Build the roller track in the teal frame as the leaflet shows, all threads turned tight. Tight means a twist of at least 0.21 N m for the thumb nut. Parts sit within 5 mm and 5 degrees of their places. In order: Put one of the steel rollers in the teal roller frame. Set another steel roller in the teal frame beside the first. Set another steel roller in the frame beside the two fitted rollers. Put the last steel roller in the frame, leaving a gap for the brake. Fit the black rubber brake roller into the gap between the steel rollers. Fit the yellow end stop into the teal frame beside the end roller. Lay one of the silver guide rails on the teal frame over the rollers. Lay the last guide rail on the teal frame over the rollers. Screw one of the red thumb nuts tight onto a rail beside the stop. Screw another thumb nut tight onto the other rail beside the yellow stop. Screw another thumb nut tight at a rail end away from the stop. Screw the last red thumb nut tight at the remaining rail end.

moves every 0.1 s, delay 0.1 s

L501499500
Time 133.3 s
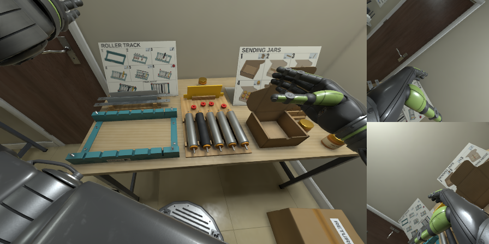C548 R558537314414499551551497586096t515488623i521606624m504606625r487607622l472604602e619597231 L453501346549497587587502451096t515512623i521394624m504394625r487393622l472396602e383529288 E520548

R500498500 L501497500
R501493500e500493500 L500493500e500494500
R501486500e500486499 L500486499e499487500
R501479499e500480499 L500480499e500481500
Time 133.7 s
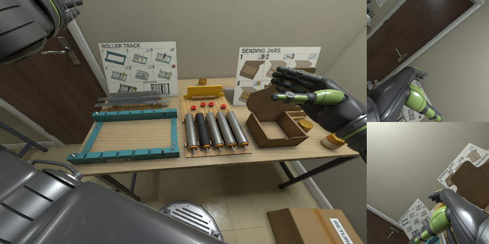C548 R558537314414499551551497586096t515488623i521606624m504606625r487607622l472604602e619597231 L453500346549497587587502451096t515512623i521394624m504394625r487393622l472396602e383528288 E520548

R500476499e501477502 L501476500e500477500
R500474500e501476504 L501474500e501476500
R500475500e501477503 L501475500e501477500
R501477500e500478501 L500477500e500478500
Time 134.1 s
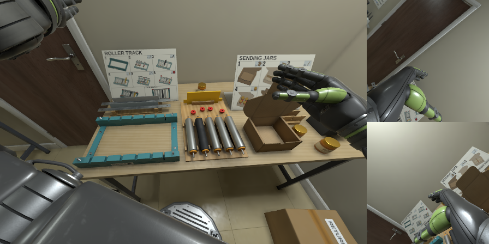C548 R558535314414499551551497586096t515488623i521606624m504606625r487607622l472604602e619596232 L453499346549497587587502451096t515512623i521394624m504394625r487393622l472396602e383528288 E520548

R501479500e500479499 L500478500e500479500
R500479499e500480499 L500479499e500479500
R500479499e500480499 L501479499e500479500
R500478499e500479500 L501478499e500478500
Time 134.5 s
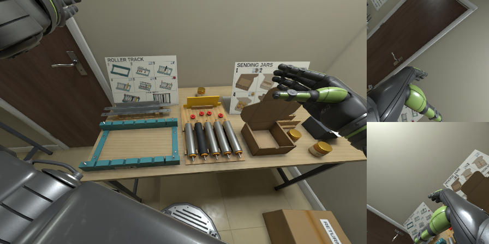C548 R558535314414499551551497586096t515488623i521606624m504606625r487607622l472604602e619596232 L453499345549497587587502451096t515512623i521394624m504394625r487393622l472396602e383528287 E520548

R501479500e500479499 L500478499e500479500
R501478500e500479500 L500478499e500479500
R500479499e500479500 L500478499e500479500
R500479499e500480499 L501479499e500480500
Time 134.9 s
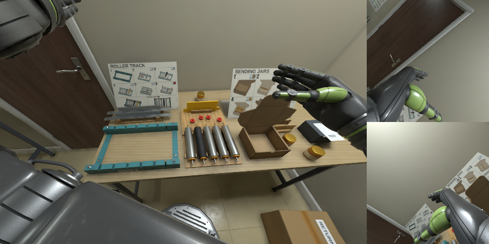C548 R558535314414499551551497586096t515488623i521606624m504606625r487607622l472604602e619596232 L453499345549497587587502451096t515512623i521394624m504394625r487393622l472396602e383528287 E520548

R500482499e499482497 L501482499e500482501
R501487499e498486495 L500487499e499485501
R500494499e498493496
L500498499
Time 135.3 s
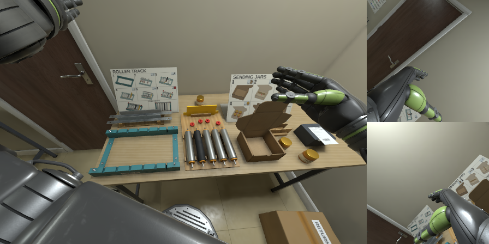C548 R558537314414499551551497586096t515488623i521606624m504606625r487607622l472604602e619597230 L453501345549497587587502451096t515512623i521394624m504394625r487393622l472396602e383529287 E520548

hold
hold
hold
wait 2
Ri501500500m501500500r500484501l500495502
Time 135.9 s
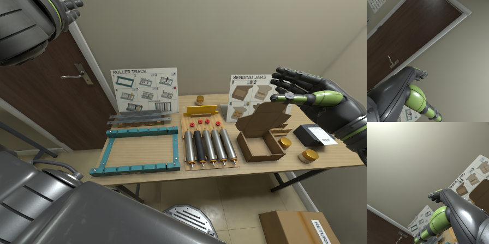C548 R558537314414499551551497586096t515488623i521606624m504606625r487607622l472604602e619597230 L453501346549497587587502451096t515512623i521394624m504394625r487393622l472396602e383529287 E520548

Ri502500500r500456492l502471507
Ri502500500m502500500r502438465l506442491
Rr503452448l507442463
Rr502478457l505467455
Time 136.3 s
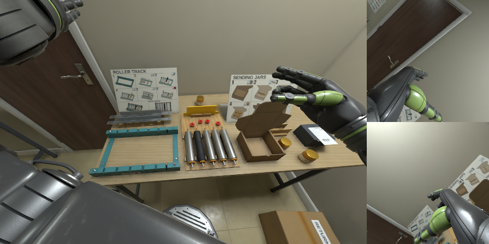C548 R558537314414499551551497586096t515488623i523605624m506606625r489543590l478546594e619597230 L453501346549497587587502451096t515512623i521394624m504394625r487393622l472396602e383529287 E520548

Rl501493467
Rr500500495l500500489
Rr500500498l501500498
Rr500500498l500500498
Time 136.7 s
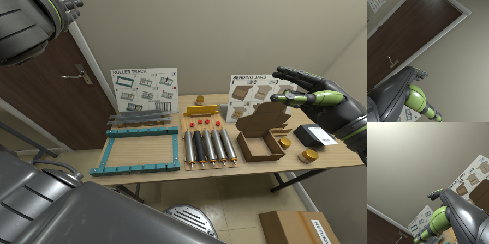C548 R558537314414499551551497586096t515488623i523606624m506606625r490539569l479539562e619597230 L453501346549497587587502451096t515512623i521394624m504394625r487393622l472396602e383529287 E520548

R498498498500498501500
R495497497500496502500r500500498l500500498
R492497496499495504500r500501499
R490496495499493505500r500501499e501499501
R488495493499491506500e502497501
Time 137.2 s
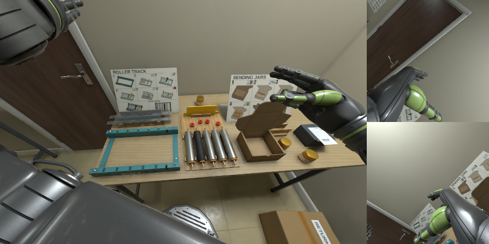C548 R555536313411496545545500589096t515488623i523606624m506606625r490540567l479539560e618597231 L453501346549497587587502451096t515512623i521394624m504394625r487393622l472396602e383529287 E520548

R486493492499489508500e501498502
R485492490498487510500e500498503
R484490489497486511500e501498503
R485488488497485513500e501497503
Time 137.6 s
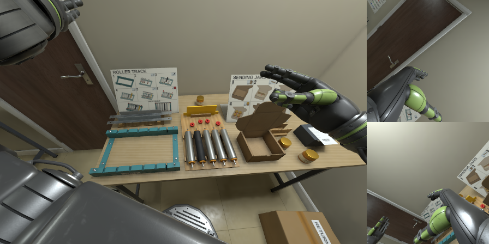C548 R549533309406485530529506595096t515488623i523606624m506606625r490540566l479539560e619596232 L453501346549497587587502451096t515512623i521394624m504394625r487393622l472396602e383529287 E520548

R486485487497484515500e500497504
R488483487496484517500e501498504
R490481487495484519500e500496505
R494479488493483521500e500497505
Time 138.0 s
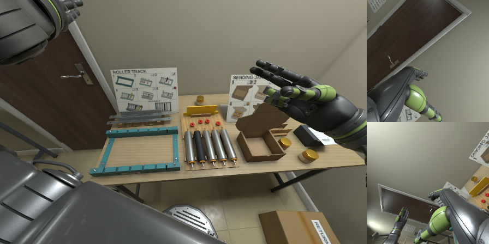C548 R543526303407464509503516599096t515488623i523606624m506606625r490540566l479539560e619595234 L453501346549497587587502451096t515512623i521394624m504394625r487393622l472396602e383529287 E520548

R499477490492483522500e500497505
R503475494491484524500e501497505
R508475498489485526500e501496506
R512477503487485527500e501497506
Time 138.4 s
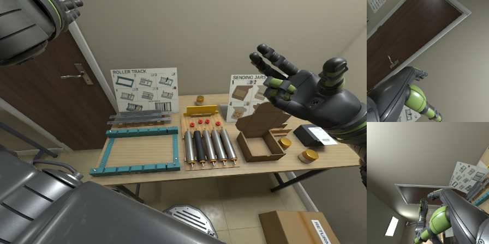C548 R544515300425434495473523593096t515488623i523606624m506606625r490540566l479539560e620594236 L453501346549497587587502451096t515512623i521394624m504394625r487393622l472396602e383529287 E520548

R517479508485486528500e500497506
R521482515483488529500e500496505
R523487522481490529500e501496505
R524494528478491528500
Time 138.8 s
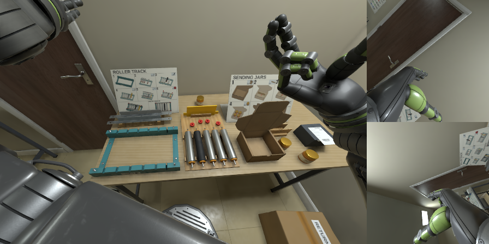C548 R553506306460408502445525580096t515488623i523606624m506606625r490540566l479539560e620592239 L453501346549497587587502451096t515512623i521394624m504394625r487393622l472396602e383529287 E520548

R525501533476492528500
R524509537474493527500e501495506
R521518540472494526500e501495506
R518527541470495524500e501495505
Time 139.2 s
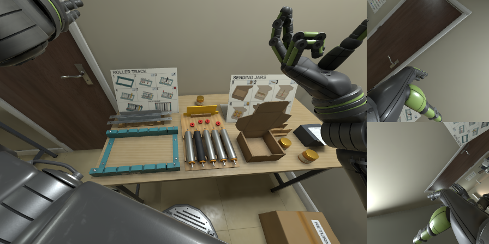C548 R565508322498406533427524564096t515488623i523606624m506606625r490540566l479539560e620590241 L453501346549497587587502451096t515512623i521394624m504394625r487393622l472396602e383529287 E520548

R515535539469496522500e501494505
R510543537467497520500e502494505
R505549533466497518500e501493506
R501553526466496516500e501493505
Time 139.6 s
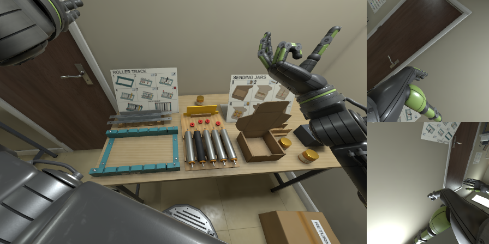C548 R572526341523434572416524548096t515488623i523606624m506606625r490540566l479539560e620588244 L453501346549497587587502451096t515512623i521394624m504394625r487393622l472396602e383528287 E520548

R497557520465496515500e501494505
R494559513465496513500e501493505
R490558505465496512500e501493506
R489558498466496511500e501493505
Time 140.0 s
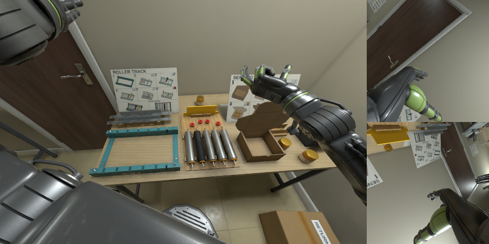C548 R571554350527484595408525531096t515488623i523606624m506606625r490540566l479539560e621586246 L453501345549497587587502451096t515512623i521394624m504394625r487393622l472396602e383529287 E520548

R488556492466496510500e501494505
R488552486467496509500
R488548481468497508500
R489543477469497508500
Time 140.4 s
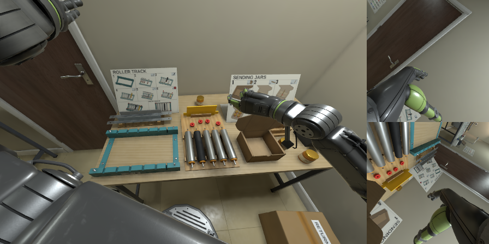C548 R565579346521535592403521514096t515488623i523606624m506606625r490540566l479539560e621583247 L453501345549497587587502451096t515512623i521394624m504394625r487393622l472396602e383529287 E520548

R490538475471497507500
R491532473473498506500e501494503
R493527473474499506500e501494503
R495522474477499505500e501495503
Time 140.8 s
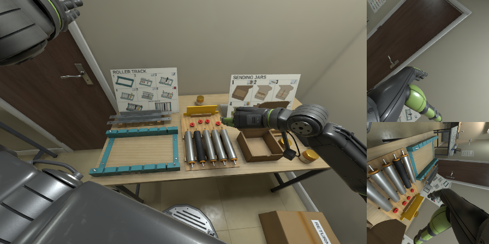C548 R560597335512571570401514503096t515488623i523606624m506606625r490540566l479539560e621582248 L453501345549497587587502451096t515512623i521394624m504394625r487393622l472396602e383529287 E520548

R495518475479499504500e500497503
R496513477482499503500e500497502
R497509481485499503500e500497502
R498507484488500502500
